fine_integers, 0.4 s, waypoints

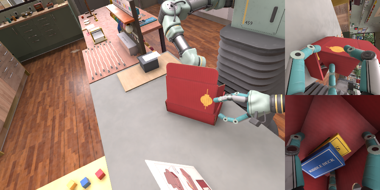R 470 -6 12, 1 1 -100, -84 -54 -1, 142, tips 0 -85 145, 76 43 143, -76 44 144. L 482 155 145, 49 -81 -34, 48 -8 87, 67, tips 0 42 147, 37 -22 147, -33 -21 146. Base. Camera 854 413 650, -22 -70 -68, -85 48 -23
46986,-625,1170,-27469,14991,-95,14210,0,-8451,14453,7616,4348,14330,-7617,4385,14361,48244,15503,14505,17162,8559,1086,6726,0,4240,14710,3738,-2179,14652,-3305,-2111,14569,0,0,0

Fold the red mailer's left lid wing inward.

46934,-765,-16,-27616,15081,-15,14210,0,-8794,14351,7068,4048,14615,-7425,4679,14398,49669,11934,14305,17072,8716,826,3119,0,2283,14166,1508,-846,13945,-1298,-762,13865,17,-21,-4
